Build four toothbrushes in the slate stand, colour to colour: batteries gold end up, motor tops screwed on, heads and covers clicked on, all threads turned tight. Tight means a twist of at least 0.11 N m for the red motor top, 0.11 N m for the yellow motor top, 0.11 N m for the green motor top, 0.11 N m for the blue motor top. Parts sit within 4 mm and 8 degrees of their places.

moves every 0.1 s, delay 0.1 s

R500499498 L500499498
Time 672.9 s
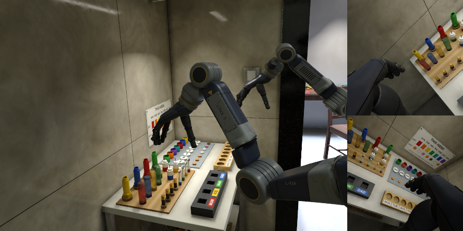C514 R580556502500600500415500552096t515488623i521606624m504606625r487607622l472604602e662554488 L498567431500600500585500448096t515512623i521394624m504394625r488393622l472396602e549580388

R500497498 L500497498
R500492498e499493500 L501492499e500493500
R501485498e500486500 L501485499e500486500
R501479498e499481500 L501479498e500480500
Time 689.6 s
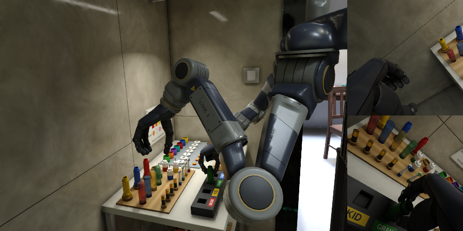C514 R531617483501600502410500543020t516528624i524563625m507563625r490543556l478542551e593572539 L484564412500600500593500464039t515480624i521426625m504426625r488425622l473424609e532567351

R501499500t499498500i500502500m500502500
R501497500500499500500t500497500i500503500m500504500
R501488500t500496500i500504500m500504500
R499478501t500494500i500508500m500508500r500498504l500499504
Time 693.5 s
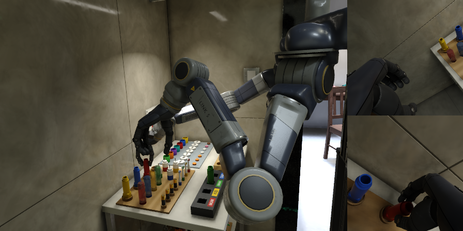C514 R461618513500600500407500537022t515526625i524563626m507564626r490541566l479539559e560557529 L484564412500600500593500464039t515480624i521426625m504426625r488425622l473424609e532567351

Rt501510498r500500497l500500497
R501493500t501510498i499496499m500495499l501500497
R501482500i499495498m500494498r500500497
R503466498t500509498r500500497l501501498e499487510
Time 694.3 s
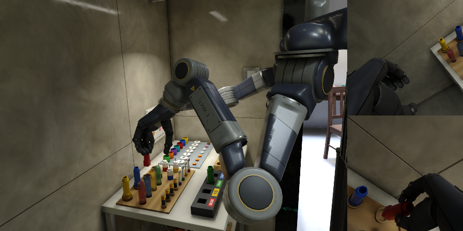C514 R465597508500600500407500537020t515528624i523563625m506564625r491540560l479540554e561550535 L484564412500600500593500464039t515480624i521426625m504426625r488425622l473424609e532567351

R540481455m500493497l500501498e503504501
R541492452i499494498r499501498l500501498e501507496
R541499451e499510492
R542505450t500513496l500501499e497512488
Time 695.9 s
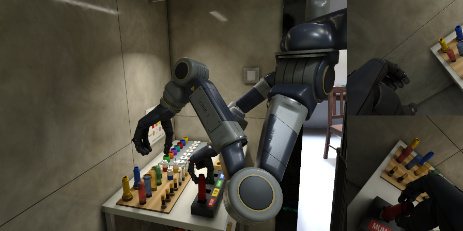C514 R518610450501600500407500538020t515528624i524563625m506564626r490543556l478542551e561568516 L484564412500600500593500464039t515480624i521426625m504426625r488425622l473424609e532567351

hold
hold
R501499501
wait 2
R501501499502500500500
R500504498504500499500
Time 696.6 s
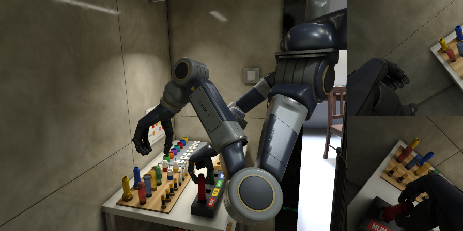C514 R518610450501600501407500538020t515528624i524563625m506564626r490543556l478542551e561568516 L484564412500600500593500464039t515480624i521426625m504426625r488425622l473424609e532567351

R500508498
R501513499
R502515500
R502513501
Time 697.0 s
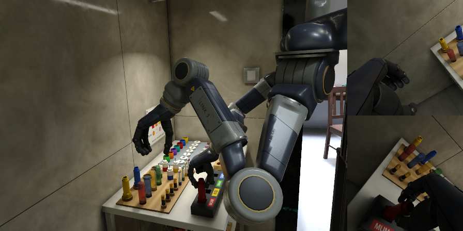C514 R518615449502600504407500538020t515528624i524563625m506564626r490543556l478542551e561568514 L484564412500600500593500464039t515480624i521426625m504426625r488425622l473424609e532567351

R501507501
hold
hold
hold
Lt500501500i500498500
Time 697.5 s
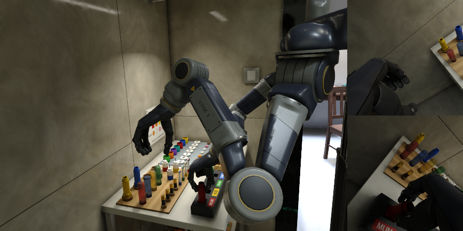C514 R518618450502600504407500538020t515528624i524562625m506564626r490543556l478542551e562570514 L484564412500600500593500464039t515480624i521426625m504426625r488425622l473424609e532567351

Lt500508501i499491501m500508496r500506498l500501500
Lt500519501i497479501m501522480r501522487l503515496
Lt500526500i495474499m502528461r502533466l506533481
Lt500524498i495479497m502519457r502526452l506534463
Lm501506473r501510463l502519458
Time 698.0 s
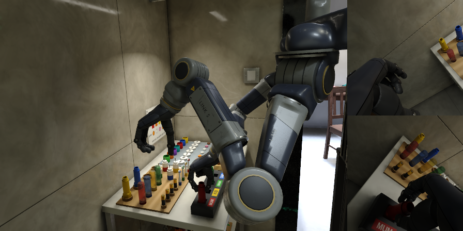C514 R518618450502600504407500538020t515528624i524562625m506564626r490543556l478542551e562570514 L484564412500600500593500464056t515498626i518405627m505450603r489449606l476442604e532567351

Lm500501489r501501481l501504472
Lm500500496l500500487
Lr500500498l501500496
Lm500500499r500500498
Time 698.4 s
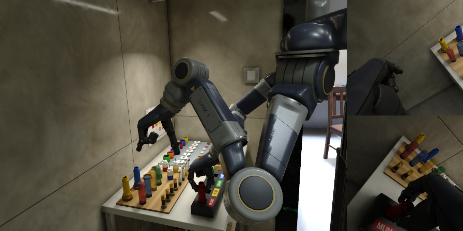C514 R518618450502600504407500538020t515528624i524562625m506564626r490543556l478542551e562570514 L484564412500600500593500464072t515512623i515395624m506456575r490460568l479461561e532567351

hold
Rt501509498i499496499 Lt500498501i500501500
Rt500504499i499498499m500497499 L499500505t500486502i500509502
R502499500500501500500t500499500i500501500m500501500 L494502513t500483501i500512501
Rt500498500i500502500m500502500 L488508523t500487501i500515501
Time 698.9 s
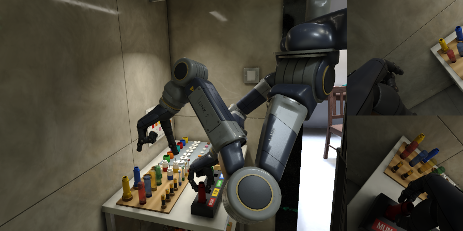C514 R518618450502600504407500538021t515527624i524563625m506564626r490543556l478542551e562570514 L483564413500600500593500464062t515506624i515401625m506456574r490460566l479461560e531567351

R501499501500500500500t500498500i500503500m500503500 L482517533i500512500
R501492501500499500500t500497500i500504500m500504500 L479524539i500512500
R501481501t500493500i500508500m500508500r500499502l500499502e493492502 L477528541t500499498i500511500e488501522
R503469508t500495500i500507500r500499504l500499503e493488508 L477529542t500494499i500511500e488500522
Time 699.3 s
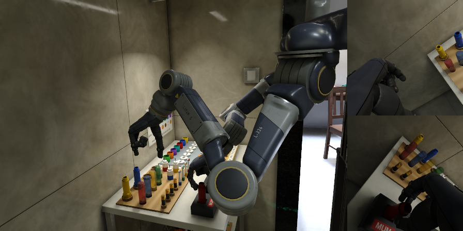C514 R518615450502600504407500538028t515524624i524567625m506568626r490543556l478542551e562569514 L474573427501600500593499464044t515496625i515418625m506456574r490460566l479461560e526567359

R505460519i500505500r500497505l501497504e498488517 L477530542t500491499i500505500e488500525
R508458533r500499506l501499505e507488528 L477531542500501501500t500490500i500504500e489500527
R510461543499500500500e515488536 L477531542t500495500i500501500e489498528
R511465549r500500504l500500503e523488540 L477531542t501486498i502518496m500500499r500499498l500500499e489497530
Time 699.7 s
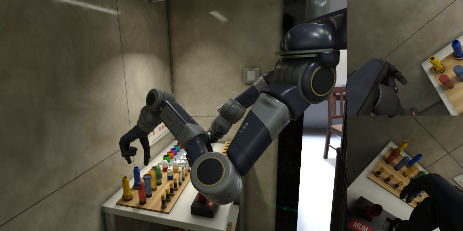C514 R520596463501600503407500538038t515520624i524573625m506574626r490541563l479539557e563563525 L461589447501600499593499463029t515485625i515425626m506456574r490460566l479461560e518566372

R512468552e529488541 L477531541t500498500i500501500m500501500r500499500l500499500e489495532
R512470553500499500500r500500502l500500502e535488540 L477530539t500494499i500504499m501500500
R512472552e540488537 L478529537t500502501i499491502m500500501r500500501
R512473552499500500500e544488532 L482524532i499495501
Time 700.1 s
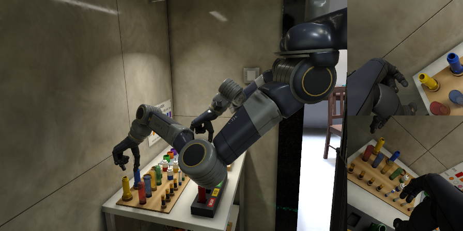C514 R523584484501600502407500537039t515520624i524573625m506574626r490540566l479539559e573559539 L451601463501600499593499463020t515479624i516432625m507457574r490459566l479460560e514564383

R511473553e547489528 L487518523l500501500
R512474554500500501500e550490522 L492510513
R512475554500500501500e550491517
R512477554499500500500e547492511 L500499500
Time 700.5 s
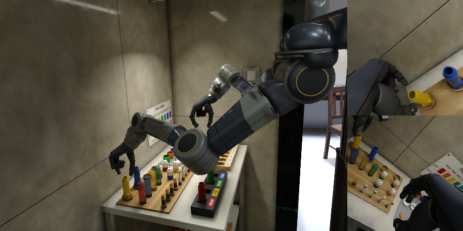C514 R527573508500600501407500537039t515520624i524573625m506574626r490541566l479539560e594554553 L445608472500600499593499463024t515481625i515426626m506457575r490459566l479461560e512561394

R511478552e541494506
R509483545e533495503
R507490534500500501500e524497500
R505495519
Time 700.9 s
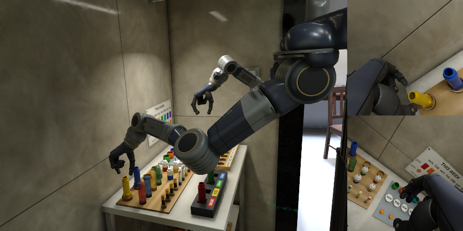C514 R531564530500600500407500536039t515520624i524573625m506574626r490541566l479539560e612551557 L445608472500600500593500463024t515481625i515426626m506457575r490459566l479461560e512561394

R503498506
hold
hold
R500499498
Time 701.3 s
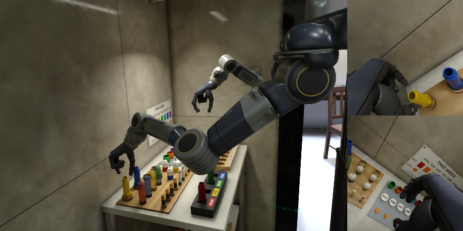C514 R531564533500600500407500536039t515520624i524573625m506574626r490541566l479539560e616551557 L445608472500600500593500463024t515481625i515426626m506457575r490459566l479461560e512561394

hold
hold
hold
hold
L501509498t500494500i500507500
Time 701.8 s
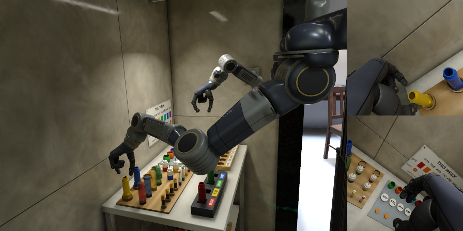C514 R531564533500600500407500537039t515520624i524573625m506574626r490541566l479539560e616551557 L445608472500600500593500463024t515481625i515426626m506457575r490459566l479461560e512561394

L501519498
L501522498t500494500i500507500
L501520499t500495500i500507500
L501512499t500495500i501507500
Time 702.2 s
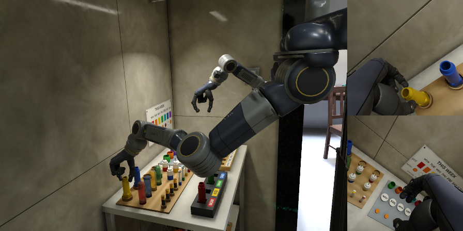C514 R531564533500600500407500536039t515520624i524573625m506574626r490541566l479539560e616551557 L445617471500600500593500463014t515474625i515434626m506457574r490459566l479461560e514564395

L501503499t500499499i500503499
Lt500494498i501507497m500500499r500500499l500500499
Lt500489497i501511496m500500497r500500497l501500497
Lt501486496i502513496
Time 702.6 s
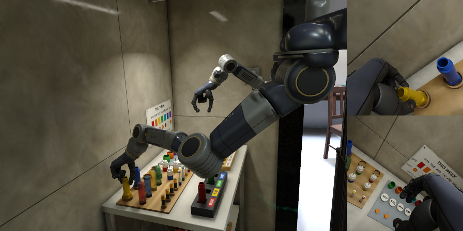C514 R531564533500600500407500536039t515520624i524573625m506574626r490541566l479539560e616551557 L445618471500600500593500463012t515473624i515437625m506456573r490460565l479461559e514564396

L500497499m500500497r500500497l501499497
L501488499m500500497r500500497l501500497
L502476499m500500497
L507462498m500500497r500500497l500500498
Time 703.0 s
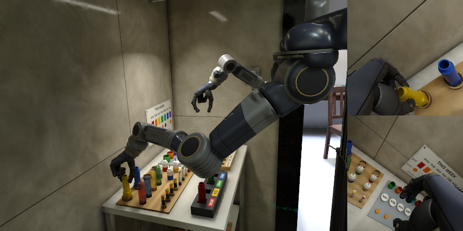C514 R531564533500600500407500536039t515520624i524573625m506574626r490541566l479539560e616551557 L445613471500600500593500463011t515472624i516437625m506456570r491460561l480461555e513563395

L515452497e492489491
L529454496t502488497m500500497r499500497l500500498e495493488
L543461495e500501488
L553474494m500500497r500499498l500499498e505508489
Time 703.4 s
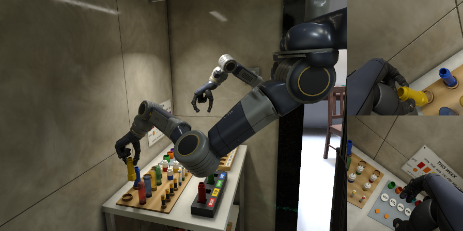C514 R531564533500600500407500536039t515520624i524573625m506574626r490541566l479539560e616551557 L454596471499600500593501463011t515472624i516437625m506456567r490460559l479461553e511561391

L558485493e509512491
L561494493m500499498r500499499e512515493
L561501493500501499500e514517495
L561507493m500499498r499499499l500499499e516518497
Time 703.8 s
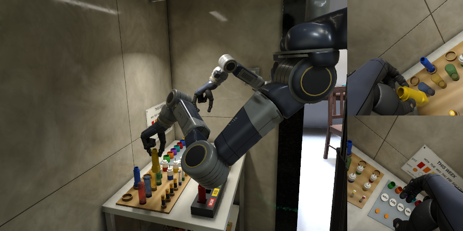C514 R531564533500600500407500536039t515520624i524573625m506574626r490541566l479539560e616551557 L480590469499600500593501463011t516472624i516437625m506456564r490459557l479460552e516566386

L560512493e518519499
L560517493e520519499
L558521494r500499499l500499500
L553525494
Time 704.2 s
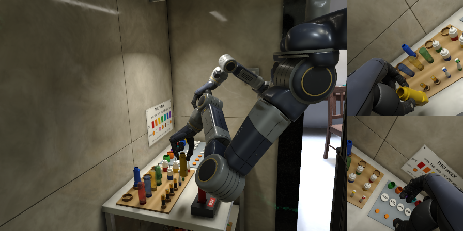C514 R531564533500600500407500536039t515520624i524573625m506574626r490541566l479539560e616551557 L506596468499600501593501462012t516472624i516437625m506455562r490458556l478459551e524575385

L547528495499501500500
L533527496e518512494
L519523497e512506493
L508514498e506503495
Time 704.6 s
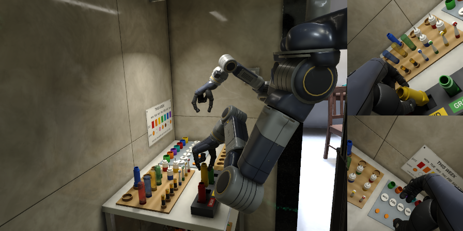C514 R531564533500600500407500536039t515520624i524573625m506574626r490541566l479539560e616551557 L523608467499600500592501462012t516472624i516437625m506455562r490457556l478458551e534582384

hold
hold
R501499499
hold
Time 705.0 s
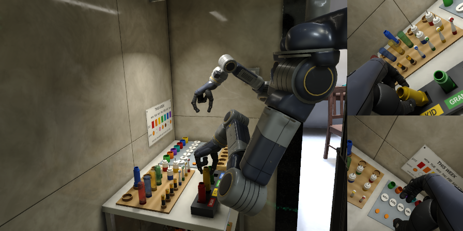C514 R531564533500600500407500537039t515520624i524573625m506574626r490541566l479539560e616551557 L524610467500600500592500462012t516472624i516437625m506455562r490457556l478458551e536583383

L501501500499500500500
L500504501497501501500
L500509501
L500513500
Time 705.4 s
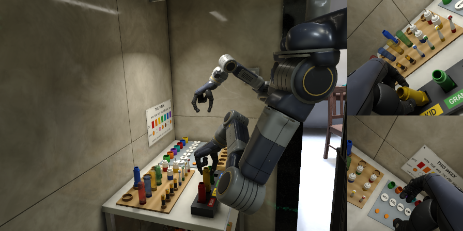C514 R531564533500600500407500536039t515520624i524573625m506574626r490541566l479539560e616551557 L524612467499600497592500461012t516472624i516437625m506455562r490457556l478458551e536583384

L501514499
L501513498
L500508498
hold
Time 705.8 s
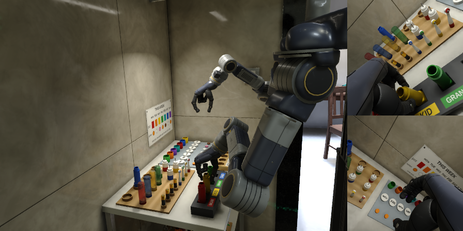C514 R531564533500600500407500536039t515520624i524573625m506574626r490541566l479539560e616551557 L524618467499600497592500461012t516472624i516437625m506455562r490457556l478458551e537584382

hold
Lt501491498i501509498
L501499499t500497499i500503499
Lt500501500i500499500
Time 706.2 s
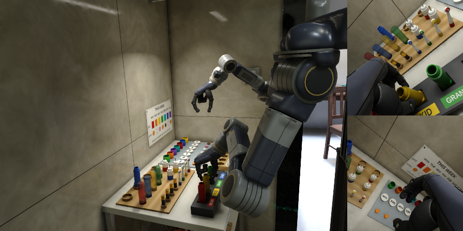C514 R531564533500600500407500536039t515520624i524573625m506574626r490541566l479539560e616551557 L524618467499600497592500461012t516473624i515436625m506455562r490457556l478458551e538584382

L501497499t500502500i500498500
L501488499t500503500i500497500
L499478500t500504500i500496500
L490471503t500506500i500493500m500501505r500500503l501502502e485492513
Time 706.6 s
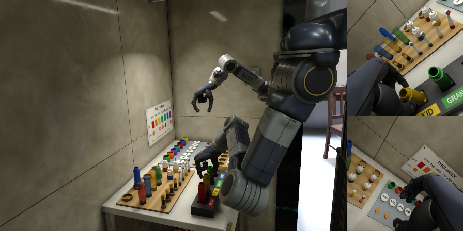C514 R531564533500600500407500536039t515520624i524573625m506574626r490541566l479539560e616551557 L524613467499600497592500461017t516476624i515433625m506455562r490457556l478458551e536584384

L478469507t500504500i500494500m500502507r500501504l500501503e478487516
L463478514500499500500m500501508r500502507l501502506e477485514
L451490519501499500500m500500506r500501504l500501504e478483512
L446496520m500500505r500500503e479483511
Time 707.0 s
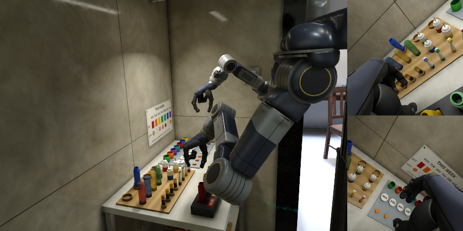C514 R531564533500600500407500537039t515520624i524573625m506574626r490541566l479539560e616551557 L508603473499600497592500462023t515480624i515427625m506457571r490459562l478460556e526577390

L446497520501500500500r500500502l500500502e480482512
L446499520502499500500r500500502e482481513
L445501520r500500502
L445503520l501500501
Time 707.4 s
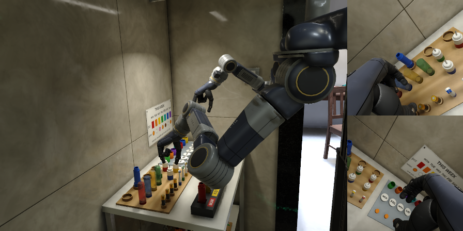C514 R531564533500600500407500537039t515520624i524573625m506574626r490541566l479539560e616551557 L487603481500600498593499463023t515480624i515427625m506457574r490459564l478461558e520571394

L446504520501500500500r500501501
L447505520502499500500l500500501e488479523
L451507518e490478525
L462509513
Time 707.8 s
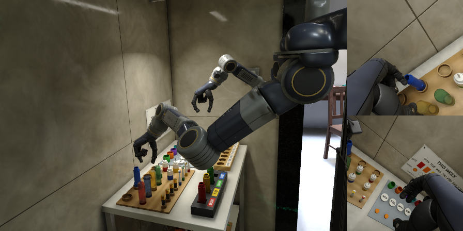C514 R531564533500600500407500537039t515520624i524573625m506574626r490541566l479539560e616551557 L463605489501600499593499463023t515480624i515426625m506457574r490460566l479461559e513562403

L474509507
L487506502
L497502499501500501500
L500500498
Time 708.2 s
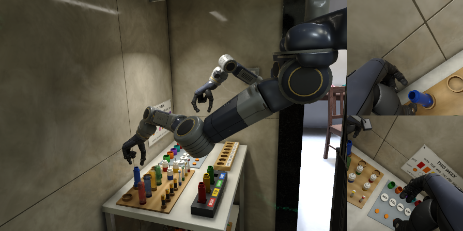C514 R531564533500600500407500537039t515520624i524573625m506574626r490541566l479539560e616551557 L453608493501600500593499463023t515480624i515426625m506457574r490460566l478461559e512557411

hold
hold
hold
L500501498
hold
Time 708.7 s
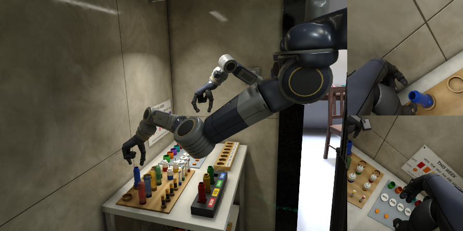C514 R531564533500600500407500536039t515520624i524573625m506574626r490541566l479539560e616551557 L453608493500600500593500463023t515480624i515426625m506457574r490460566l478461559e512557411

L501500498
hold
hold
L501509498t500497501i500504500
L501519498t500496501i500505500
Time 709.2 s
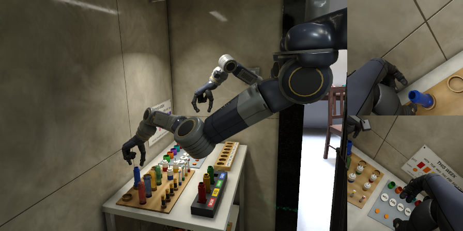C514 R531564533500600500407500536039t515520624i524573625m506574626r490541566l479539560e616551557 L453608492500600500593500463023t515480624i515426625m506457574r490460566l478461559e512557411

L501522499i500505500
L501519499t500495500i500505500
L501512498t500494500i500505500
Li500505500
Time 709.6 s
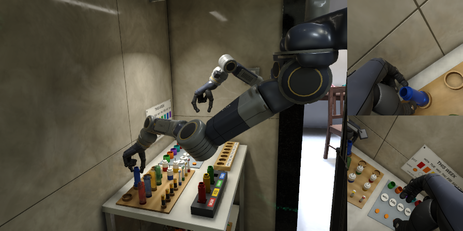C514 R531564533500600500407500536039t515520624i524573625m506574626r490541566l479539560e616551557 L453617492500600500593500463016t516476625i515432626m506457574r490460566l478461559e514560412

Lt499497500i499501500
Lt499495498i500505498
Lt500490497i501510497m500500497r500499498l501500498
L501497499t501487496i502514496r500500497
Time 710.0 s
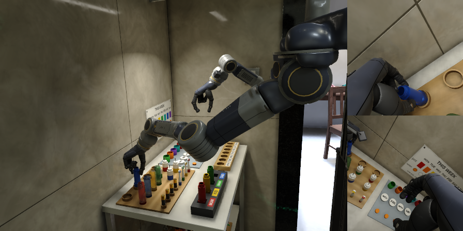C514 R531564533500600500407500536039t515520624i524573625m506574626r490541566l479539560e616551557 L453618492500600500593500463012t515473625i515434626m506457574r490460566l478461559e514560412

L501487499m500500497r500500497l501499497
L502475499m500500497r500500497
L508460499m500500497r500500497l500500498e491489495
L518451499m500500497r500500497l500500498
